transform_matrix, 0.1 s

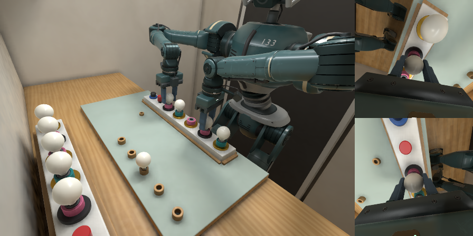R 330 -214 920, 0 0 -100, -100 1 0, 44. L 331 26 921, 0 -1 -100, 98 20 0, 44. Base. Camera 775 403 1287, -54 -66 -52, -79 60 5
right matrix: -0.013 -1.000 0.003 0.330 -1.000 0.013 -0.001 -0.214 0.001 -0.003 -1.000 0.920; gripper: 0.044
left matrix: -0.201 0.980 -0.002 0.331 0.980 0.201 -0.005 0.026 -0.005 -0.003 -1.000 0.921; gripper: 0.044
base: 0.000 0.000 0.000

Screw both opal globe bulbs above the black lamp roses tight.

right matrix: -0.022 -1.000 0.003 0.330 -1.000 0.022 -0.001 -0.216 0.001 -0.003 -1.000 0.920; gripper: 0.059
left matrix: -0.201 0.980 -0.002 0.330 0.980 0.201 -0.005 0.026 -0.005 -0.003 -1.000 0.921; gripper: 0.054
